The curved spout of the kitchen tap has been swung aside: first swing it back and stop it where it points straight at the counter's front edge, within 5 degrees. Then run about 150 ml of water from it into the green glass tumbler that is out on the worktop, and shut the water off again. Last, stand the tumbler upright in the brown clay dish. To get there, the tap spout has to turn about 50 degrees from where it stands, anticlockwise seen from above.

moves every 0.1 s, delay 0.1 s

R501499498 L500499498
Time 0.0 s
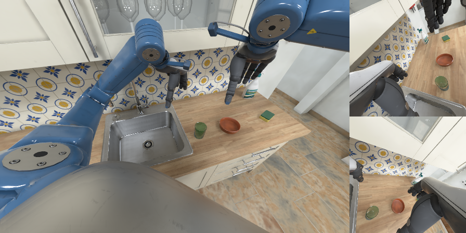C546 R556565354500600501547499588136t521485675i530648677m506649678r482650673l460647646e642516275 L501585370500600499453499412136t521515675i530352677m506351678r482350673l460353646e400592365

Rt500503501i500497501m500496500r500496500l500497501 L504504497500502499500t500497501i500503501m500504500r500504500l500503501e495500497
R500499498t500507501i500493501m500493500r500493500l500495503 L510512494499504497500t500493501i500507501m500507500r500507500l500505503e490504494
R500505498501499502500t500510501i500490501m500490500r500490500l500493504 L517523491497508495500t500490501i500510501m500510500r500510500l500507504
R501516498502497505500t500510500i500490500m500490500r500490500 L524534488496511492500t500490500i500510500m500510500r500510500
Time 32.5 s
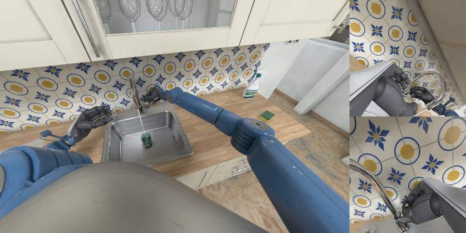C546 R448635432419558502502499600000t523560676i529574676m506585677r482577673l461580655e568591315 L408616370589500545545500411060t521474677i530393678m506393678r482392673l461389655e354601208

R500499513m501490496
R501500510t502522491m501492496 L501498498
R503500506m500494497
hold
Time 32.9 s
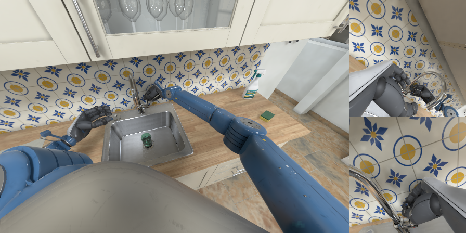C546 R447635435419558501502500600000t523558676i529573676m506580675r482577673l461580655e563591316 L408616370589500545545500411060t521474677i530393678m506393678r482392673l461389655e354601208

Rm500497499
hold
Rt501518493i500494498m500498499
R506498503t500506498i500498499m500499500
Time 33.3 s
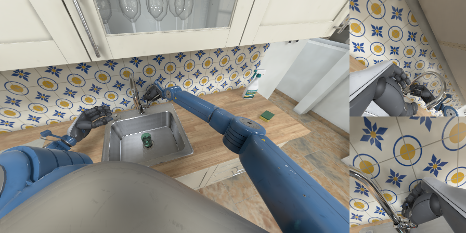C546 R447635435419558502502500600000t523557676i529573676m506579675r482577673l461580655e562591316 L408616371589500545545500411060t521474677i530393678m506393678r482392673l461389655e354601209

R507498503t500501500i500501500m500501500
R509496502t500501500r500501500l500501500
R511495500t499503499i500502500m500502500r500502500l500502500
R515492499t498504498i500502500m500502500r500502500l500502500
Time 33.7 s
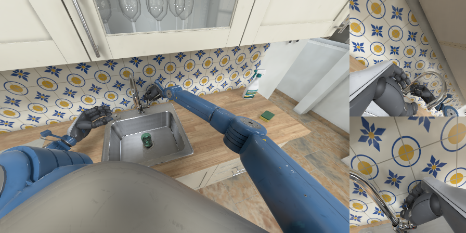C546 R448634436419559502502500600006t524550678i529574676m506580675r482578673l461581655e564591315 L408616370589500545545500411060t521474677i530393678m506393678r482392673l461389655e354601208

R519489499t498504497i500504500m500504500r500504500l500504500 L501498498
R525486499t498500497i500509501m500508501r500508500l500508500
R528486496500499499500t498496497i500515501m500513502r500510500l499512500
R528490487500497498500t499488499i500515502m500515503r500511500l501511500
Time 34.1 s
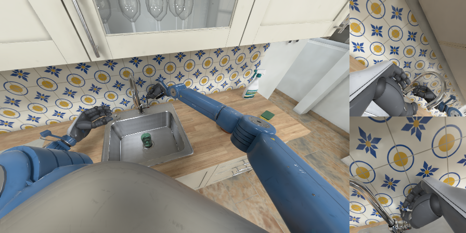C546 R457630435419559502503500600017t522548676i529584677m506589676r482586673l460589655e573589315 L408616370589500545545500411060t521474677i530393678m506393678r482392673l461389655e354601208

R523496478500496497500t499487501i500513501m500514502r500512500l501512500
R515505472501495495500t500488501i500511501m500513501r500512500l501512500 L500499498
R505512468501493494500t500489501i500511500m500512500r500512500l500512500
R498517467500493494500t500489500i500511500m500511500r500511500l500511500
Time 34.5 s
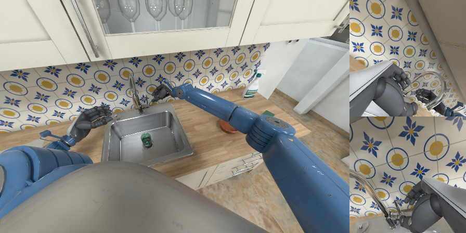C546 R463632426423564499497498600051t521532676i529601678m506608678r482602673l461605655e585588313 L407616370589500545545500411060t521474677i530393678m506393678r482392673l461389655e354601208

R496519468500493494500t500489500i500511500m500511500r500511500l500510500 L500499499
R496519468500494494500t500489500i500511500m500510500r500511500l500509500
R496519468500494494500t500489500i500511500m500511500r500511500l500510500
R496519468500493495500t500489500i500510500m500510500r500510500l500511500
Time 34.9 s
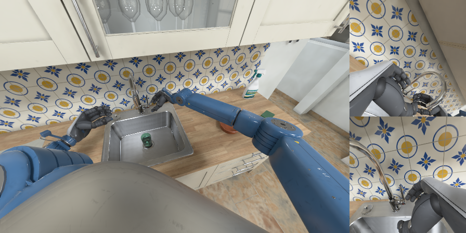C546 R462641413429570493489498599079t521518677i529616678m506622678r482616673l461619655e590589311 L408616370589500545545500411060t521474677i530393678m506393678r482392673l461389655e354601208

R496519468500493494500t500489500i500510500m500511500r500510500l500509499
R496519468500494494500t500490500i500509500m500509500r500509500l500507498e502514494
R495518468501494494500m500505500e501519493
R495520469500494495500m500501500
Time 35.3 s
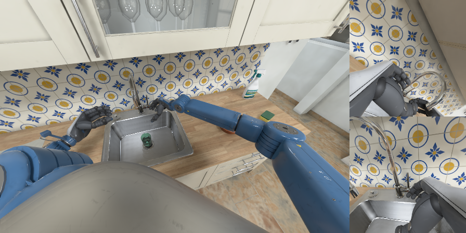C546 R460650401436576489481498598104t521506677i530627678m506633678r482628673l462627655e592594309 L408616370589500545545500411060t521474677i530393678m506393678r482392673l461389655e354601208

R495521471500494495500m500498500
R494523473500495495500m500497500e495520493
R493526475500495495500m500497500e492527490
R492529479500496497500m500497500
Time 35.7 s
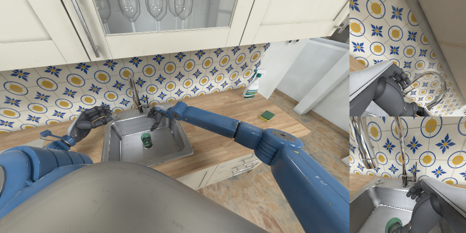C546 R458660390443581485474500597104t521504676i530628678m506631678r482629673l462627655e592602305 L408616370589500545545500411060t521474677i530393678m506393678r482392673l461389655e354601208

R492528485500497498500
R492528489m500498500
R493523493e487519494
R494518495501500499500e487522491
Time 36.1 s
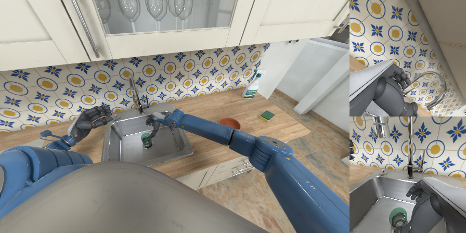C546 R455670386445582483471500596102t521504676i530628678m506628678r482629673l462627655e589607304 L408616370589500545545500411060t521474677i530393678m506393678r482392673l461389655e354601208

R496512496e489519492
R498505497e492510496
R500502498500500500500
hold
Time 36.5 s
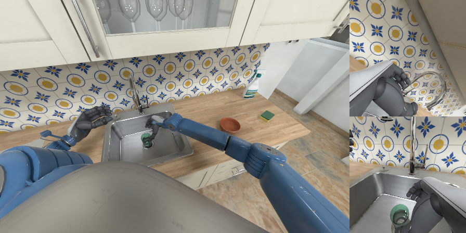C546 R454676385445582484471500596102t521504676i530628678m506628678r482629673l462627655e586614301 L408616370589500545545500411060t521474677i530393678m506393678r482392673l461389655e354601208

hold
hold
hold
R501498499
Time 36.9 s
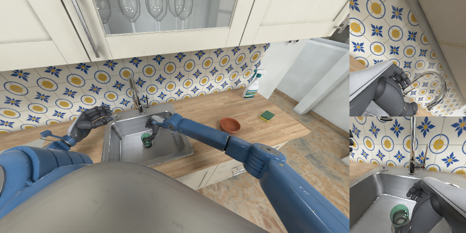C546 R454676385445582483471500596102t521504676i530628678m506628678r482629673l462627655e586614301 L408616370589500545545500411060t521474677i530393678m506393678r482392673l461389655e354601208

R502498499
hold
hold
hold
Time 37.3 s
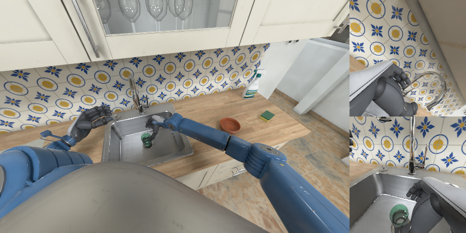C546 R454675385445582483471500596102t521504676i530628678m506628678r482629673l462627655e586614301 L408616370589500545545500411060t521474677i530393678m506393678r482392673l461389655e354601208

R496508497t500502500i500498500m500498500r500499500l499500500
R491518495t500506500i500495500m500495500r500496500l499496500
R487529492t500509500i500492500m500492500r500492500l499493500
R485532491t500511500i500490500m500490500r500490500l499493499
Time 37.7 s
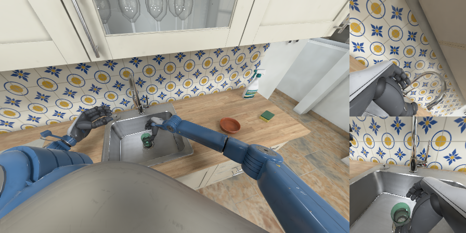C546 R451682384445582483471500596092t521510677i530623678m506623678r482624673l461621657e582617300 L408616370589500545545500411060t521474677i530393678m506393678r482392673l461389655e354601208

R486531492t500511500i500489500m500489500r500489500
R489524493t500511500i500489500m500489500r500490500l500495499
R495513496t500510500i500495500m500489500r500490500l500493500
Rt500509500i500503500m500490500r500490500l500495500
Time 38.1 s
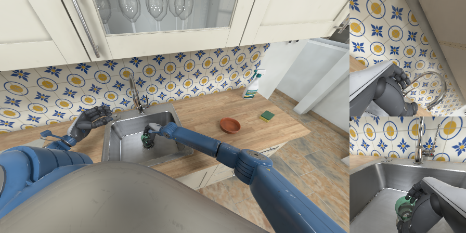C546 R447693381445582483471500596065t521523677i529611678m506609678r482611673l461612655e577622298 L408616370589500545545500411060t521474677i530393678m506393678r482392673l461389655e354601208

Rt500498500i500499500m500501500r500494500l500495500
Rt501505499i500495499m500500499
Rt501512498i500490499m500497498
Rt501517498i500490499m500495499
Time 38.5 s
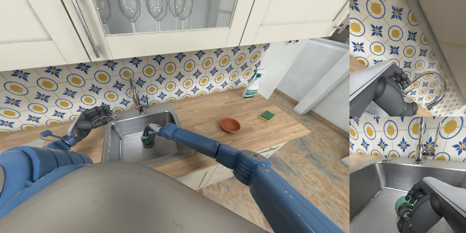C546 R446693382445582483471500596063t522524676i530609678m506609678r482605673l461608655e576622298 L408616370589500545545500411060t521474677i530393678m506393678r482392673l461389655e354601208

Rm500495499
Rt501518497i500489499m500493499r500498500l500498500
R500497499i500488499m500492499r500497500l500497500
R500491499
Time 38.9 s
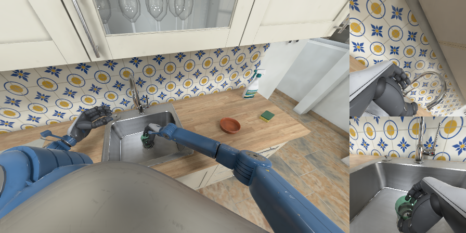C546 R446693382445582483471500596062t521526676i530609678m506608678r482603673l461606655e577622298 L408616370589500545545500411060t521474677i530393678m506393678r482392673l461389655e354601208

R501482499
R503470499
R508462499500501500500
R517456499500503500500e521490502
